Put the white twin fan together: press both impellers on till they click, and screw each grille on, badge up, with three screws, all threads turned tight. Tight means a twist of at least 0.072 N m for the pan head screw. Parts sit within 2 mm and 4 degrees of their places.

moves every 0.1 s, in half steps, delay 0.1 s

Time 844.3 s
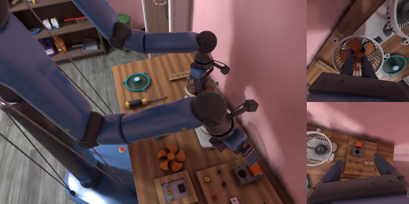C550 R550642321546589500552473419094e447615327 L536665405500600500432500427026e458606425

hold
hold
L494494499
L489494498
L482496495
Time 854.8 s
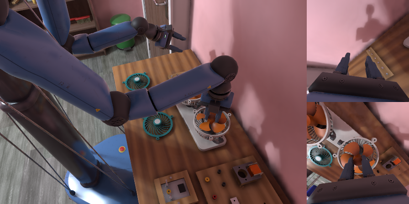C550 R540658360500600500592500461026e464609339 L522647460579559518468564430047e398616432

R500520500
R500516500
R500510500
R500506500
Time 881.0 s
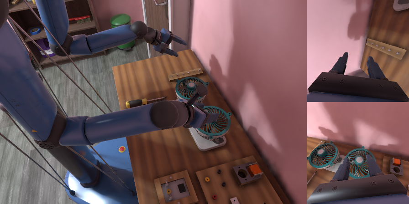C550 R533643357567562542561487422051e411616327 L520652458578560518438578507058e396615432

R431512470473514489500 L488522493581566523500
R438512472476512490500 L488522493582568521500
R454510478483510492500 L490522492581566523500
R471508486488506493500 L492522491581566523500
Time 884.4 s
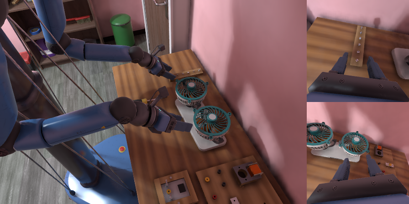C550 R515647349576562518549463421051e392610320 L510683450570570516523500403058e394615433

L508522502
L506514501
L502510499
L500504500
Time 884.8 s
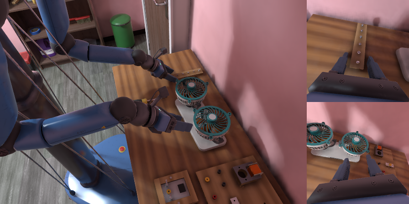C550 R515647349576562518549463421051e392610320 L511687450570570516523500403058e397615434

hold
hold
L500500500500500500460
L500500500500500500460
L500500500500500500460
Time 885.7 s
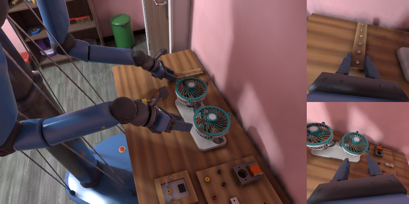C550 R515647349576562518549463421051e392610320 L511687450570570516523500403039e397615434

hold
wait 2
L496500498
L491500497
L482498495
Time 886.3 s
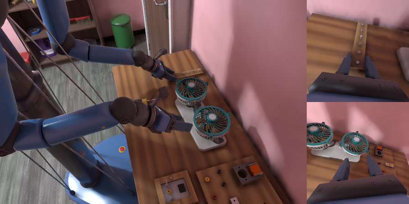C550 R515647349576562518549463421051e392610320 L511687450570570516523500403039e396615434

L475498495
L474498494
L475500495
L481500496
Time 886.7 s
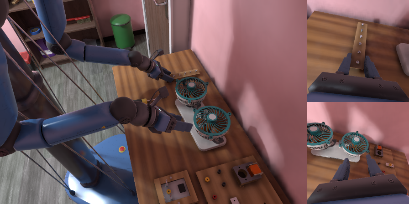C550 R515647349576562518549463421051e392610320 L505687449570570516523500403039e391614434

L489500498500500500515
L494500499
hold
hold
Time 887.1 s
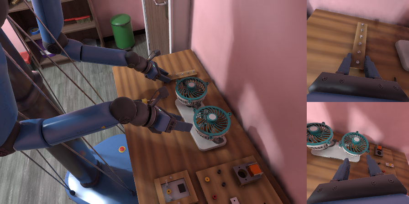C550 R515647349576562518549463421051e392610320 L503687448570570516523500403045e389614434

hold
hold
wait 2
L500496500
L500494500
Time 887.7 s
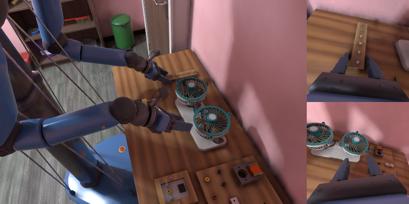C550 R515647349576562518549463421051e392610320 L503687448570570516523500403054e389614433

L500488500499500503500
L500480500497498507500
L500474500492494513500
L497476499487492521465
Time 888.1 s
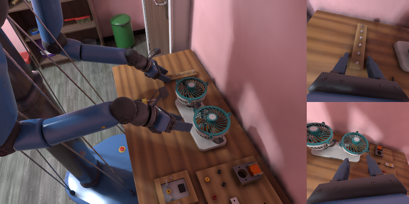C550 R515647349576562518549463421051e392610320 L503684448567573516524499403054e389614433

L496482498482486534500
L496492498479482543500
L494502499476478550500
L492508498476474553500
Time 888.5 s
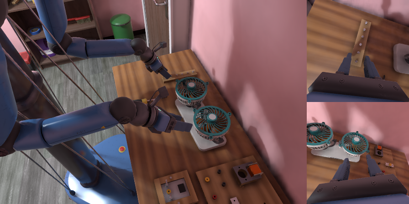C550 R515647349577562518549463421051e392610320 L502681448543589510536493407025e401616434

L492510498480476550500
L493508497487478545500
L494504499492484534500
L494500499494490523500
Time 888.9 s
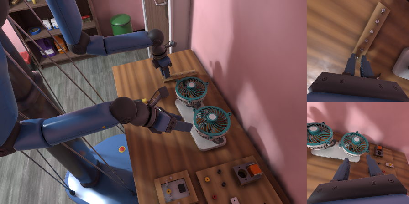C550 R515647349576562518549463421051e392610320 L501683448509600502554497416019e418617436

L496500501496494512500
L497500499499496506500
hold
hold
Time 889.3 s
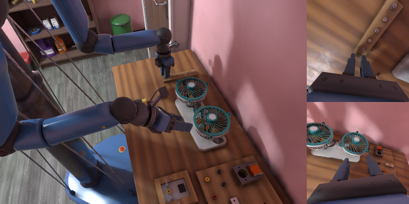C550 R515647349576562518549463421051e392610320 L500683448500600500557500418019e421617436

hold
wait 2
L501506502
L501512502
L500514500
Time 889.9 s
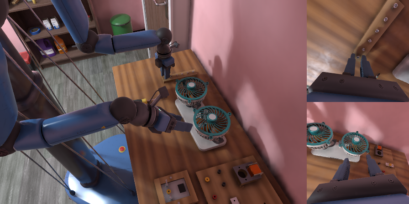C550 R515647349576562518549463421051e392610320 L500684448500600500557500418019e421617436

L500512500
hold
hold
L499500498498500501481
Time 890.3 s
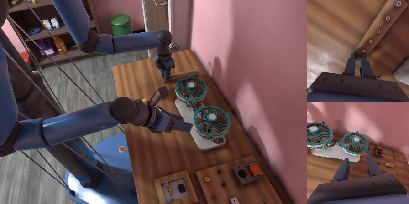C550 R515647349576562518549463421051e392610320 L500686448500600500557500418019e422617436

hold
hold
hold
hold
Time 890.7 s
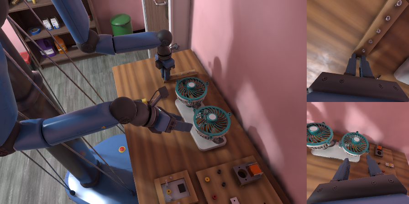C550 R515647349576562518549463421051e392610320 L500686448499600500557500418008e422617436

hold
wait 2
L500492500
L500484500
L500488500500498500500
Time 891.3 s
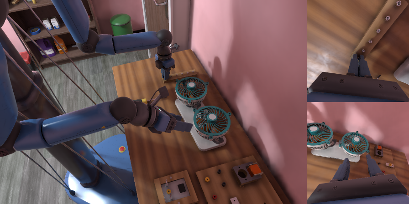C550 R515647349576562518549463421051e392610320 L500685448500600500557500418008e422617436

L502494499500494500500
L507494496500484500500
L510488490500470500500
L514480485500450500500
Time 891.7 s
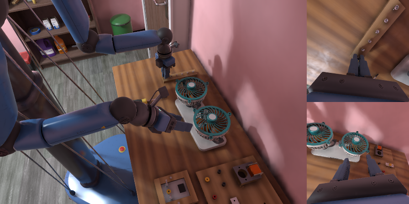C550 R515647349576562518549463421051e392610320 L501683447500600500565500424008e423617436

L521472481500430500500
L528466476500412500500
L530460473500400500500
L530458470500394500500
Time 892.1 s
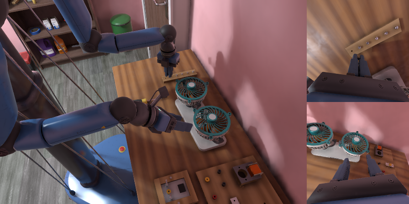C550 R515647349576562518549463421051e392610320 L506676442500600500596500472008e427617436

L533458470500390500500
L533458470498390501500
L533458470498390501500
L533458470500390500500
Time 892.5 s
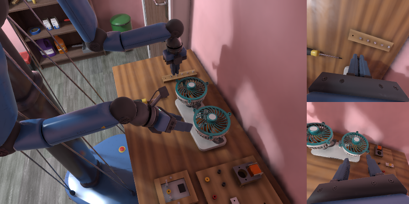C550 R515647349576562518549463421051e392610320 L513667436500600500585500552008e435615435

L532458469500390500500
L532458469498388501500
L533460470498390501500
L533462470500390500500
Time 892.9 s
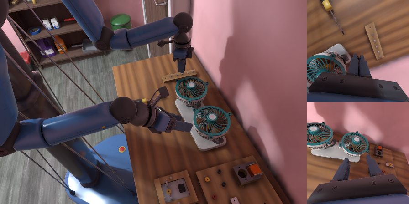C550 R515647349576562518549463421051e392610320 L521658429500600500517500598008e443613434

L533468470500390500500
L533476470500390500500
L532482469498388501500
L530488470498388501500
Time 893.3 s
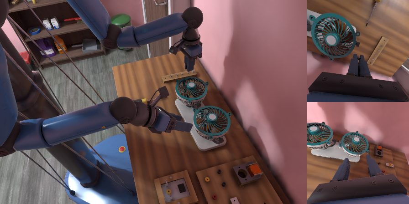C550 R515647349576562518549463421051e392610320 L528651422500600500438500579008e451610431

L533494470500390500500
L533498470502390499500
L531498471500390500500
L530498470500392500500
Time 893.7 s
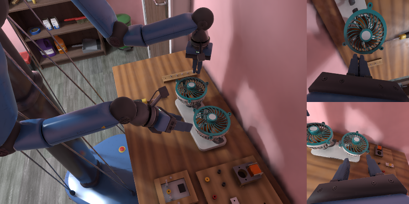C550 R515647349576562518549463421051e392610320 L535650415500600500400500505008e459606428

L531500471500394500500
L528500474500406500500
L523498477499420498500
L516498484501440497500
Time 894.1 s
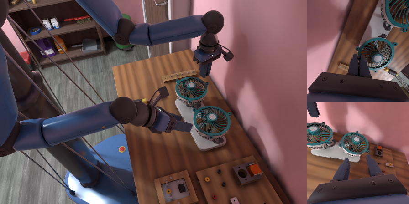C550 R515647349576562518549463421051e392610320 L542650409499600500423499436008e465602425

L510500490500460500500
L507500496500478500500
L502500499500492500500
L500498500500498500500
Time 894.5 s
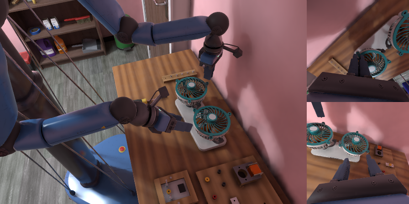C550 R515647349576562518549463421051e392610320 L544650407500600500443500418008e466601424

hold
hold
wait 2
L500506500
L498510501
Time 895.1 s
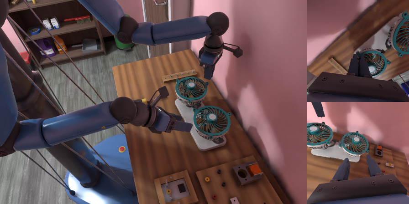C550 R515647349576562518549463421051e392610320 L544651407500600500443500418008e466601424

L498516501
L498522501
L498520501
L500516500
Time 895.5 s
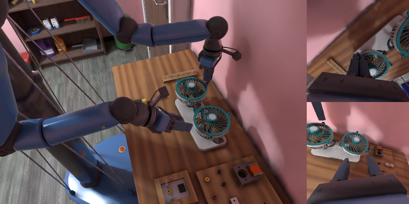C550 R515647349576562518549463421051e392610320 L544655408500600500443500418008e466601424

L500514500
L500514500
L500510500
L500506500
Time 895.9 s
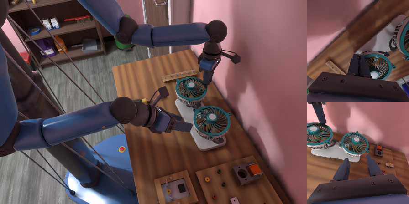C550 R515647349576562518549463421051e392610320 L544658407500600500443500418008e466601424

hold
hold
L498502501500550500500
L498502501500600500500
L498502501500614500500
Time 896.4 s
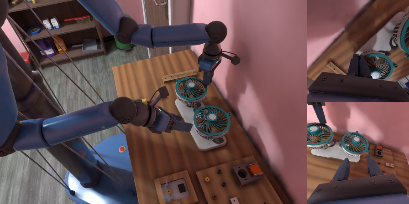C550 R515647349576562518549463421051e392610320 L544658408500600500424500435008e466601425

L498502501500616500500
L500502500500618500500
L500502500500618500500
L500502500500618500500
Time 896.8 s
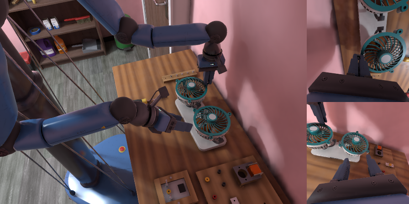C550 R515647349576562518549463421051e392610320 L544658408500600500402500518008e466601425

L498502501500618500500
L498502501500618500500
L498502501500618500500
L498502501500618500500
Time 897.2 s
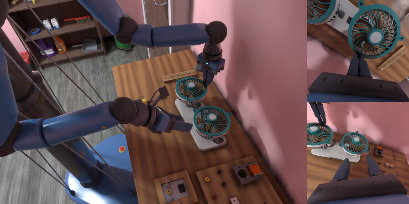C550 R515647349576562518549463421051e392610320 L544658408500600500453500588008e466601425

L498502501500616500500
L498502501500616500500
L498502501500618500500
L498502501500618500500
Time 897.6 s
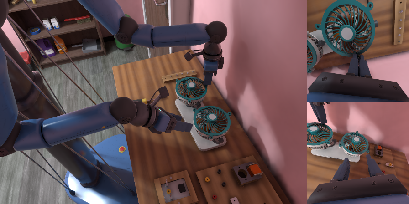C550 R515647349576562518549463421051e392610320 L544658407500600500539500592008e466601425

L498502501500618500500
L498502501500618500500
L498502501500618500500
L498500501500616500500
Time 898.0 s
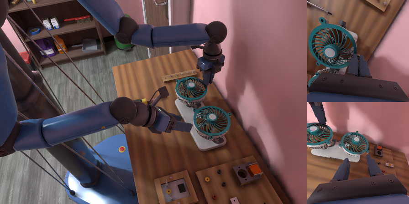C550 R515647349576562518549463421051e392610320 L544658407500600500596500526008e466601425

L498500501500616500500
L498500501500618500500
L498500501500608500512
L498500501500568500500
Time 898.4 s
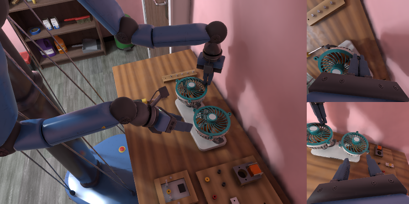C550 R515647349576562518549463421051e392610320 L544658407500600500581500442008e466601425

hold
L500500500
hold
hold
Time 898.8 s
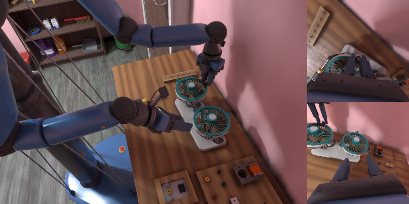C550 R515647349576562518549463421051e392610320 L544658408500600500569500427020e466601425

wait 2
L500496500
L498494501
L497486502500496500500
L495478506500490500500
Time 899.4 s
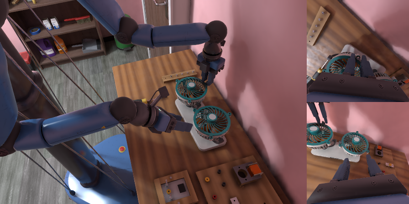C550 R515647349576562518549463421051e392610320 L543657408500600500570500428020e465601425

L489470512500476500500
L481466522500460500500
L472470534500438500500
L462480543501420502500
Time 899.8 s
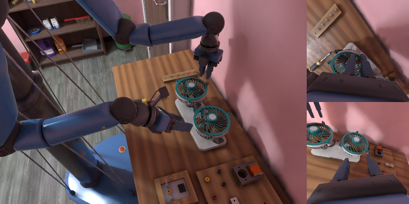C550 R515647349576562518549463421051e392610320 L540650412500600500588500453020e462604427

L454496553501404502500
L450512558500394500500
L448530559500390500500
L447546558501388502500
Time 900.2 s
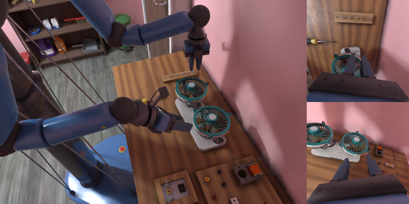C550 R515647349576562518549463421051e392610320 L529652425500600500596500529020e451610432

L447562560501386502500
L448572559500388500500
L448576559500390500500
L449576556500394500500
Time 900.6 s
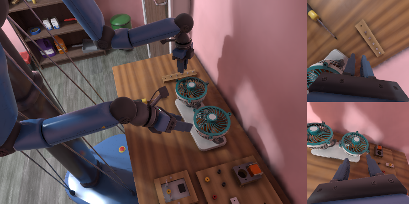C550 R515647349576562518549463421051e392610320 L517667438500600500540500592020e437615436

L454570550500404500500
L463560542501418502500
L473544531501440502500
L483528521502460499500
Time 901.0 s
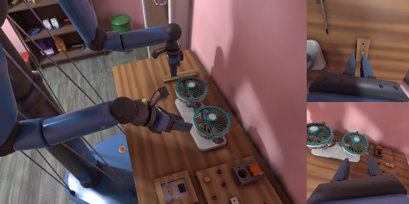C550 R515647349576562518549463421051e392610320 L509681448500600500479500598020e430616437

L491514511502478499500
L496506505500492500500
L498502501500498500500
hold
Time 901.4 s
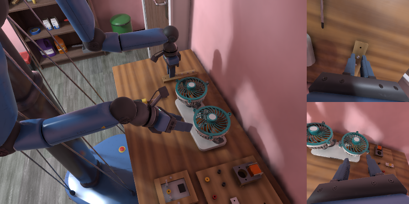C550 R515647349576562518549463421051e392610320 L507683449500600500469500595020e429616437

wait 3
L500504500
L500510500
L500512500
L500510500
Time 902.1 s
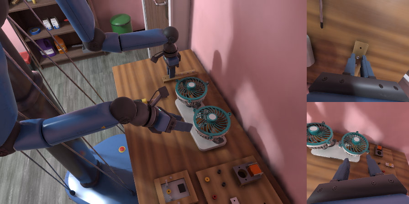C550 R515647349576562518549463421051e392610320 L507685449500600500469500595020e429616437

hold
L500502500
L500500500500500500480
hold
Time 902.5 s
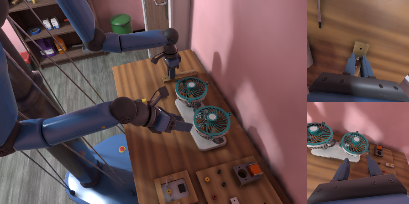C550 R515647349576562518549463421051e392610320 L507686449500600500469500595020e429616438

hold
hold
hold
hold
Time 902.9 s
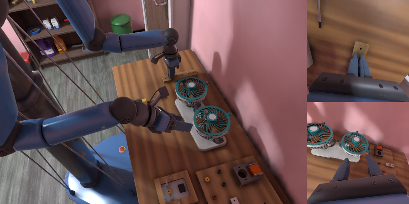C550 R515647349576562518549463421051e392610320 L507686449500600500469500595007e429616438

L500492500
L500486500
L500488500500498500500
L501492497500494500500
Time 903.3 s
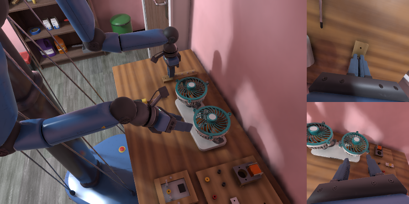C550 R515647349576562518549463421051e392610320 L507684449500600500469500595007e429616437

L502490492500484500500
L502482484500472500500
L502468474500452500500
L505456465498434501500
